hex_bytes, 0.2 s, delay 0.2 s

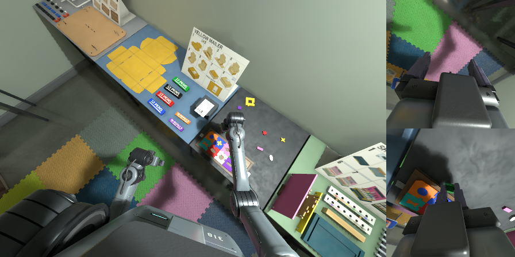R 203 787 242, 0 100 1, 97 0 23, 20. L -228 776 58, 0 100 0, 96 0 -29, 94. Base. Camera 834, 0 95 31, 100 0 0

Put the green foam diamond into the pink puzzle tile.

6387CE7FF7FB8157CFFFF800800800800800800000800800800
